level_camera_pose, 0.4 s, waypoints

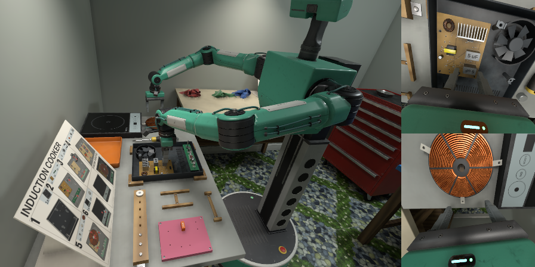R -231 593 1264, 0 100 0, -91 0 -40, 80. L -93 600 782, 0 100 0, -25 0 97, 44. Base. Camera 661, 6 50 86, 99 -12 0
R442648566500600500409500460080 L477650445500600500475500597044 B500500500

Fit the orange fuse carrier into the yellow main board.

L489645409500600500475500597044
